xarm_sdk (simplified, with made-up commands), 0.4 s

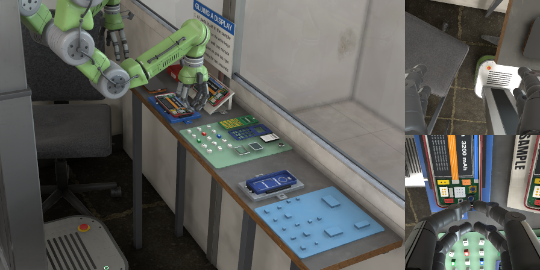R 447 -163 48, 1 0 -100, 100 0 1, 2, tips 18 -10 146, 18 9 146, -18 9 146, -18 -9 146. L 352 314 79, 0 0 -100, 12 -99 0, 126, tips 18 74 147, 18 -74 147, -18 -74 147, -18 74 147. Base. Camera -405 -1746 961, 43 76 -49, 88 -47 5
right.set_servo_cartesian([446.6, -163.2, 47.8, 179.7, 0.0, 89.9])
right.set_gripper_position(16)
right.move_thumb(18.4, -9.7, 146.2)
right.move_index(18.4, 8.7, 145.7)
right.move_middle(-18.4, 8.9, 145.8)
right.move_ring(-18.4, -9.1, 145.9)
left.set_servo_cartesian([352.0, 314.1, 78.5, 179.9, 0.0, 6.7])
left.set_gripper_position(850)
left.move_thumb(18.4, 74.0, 146.6)
left.move_index(18.4, -74.1, 146.5)
left.move_middle(-18.4, -74.1, 146.5)
left.move_ring(-18.4, 74.1, 146.5)
base.move(0.0, 0.0, 0.0)

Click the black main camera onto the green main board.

right.set_servo_cartesian([438.7, -157.8, 102.8, 179.8, 0.0, 89.9])
right.set_gripper_position(336)
right.move_thumb(18.4, -35.1, 146.8)
right.move_index(18.4, 34.9, 146.8)
right.move_middle(-18.4, 34.4, 146.4)
right.move_ring(-18.4, -34.4, 146.4)
left.set_servo_cartesian([352.1, 314.1, 78.4, 179.9, 0.0, 6.7])
base.move(0.0, 0.1, 0.0)
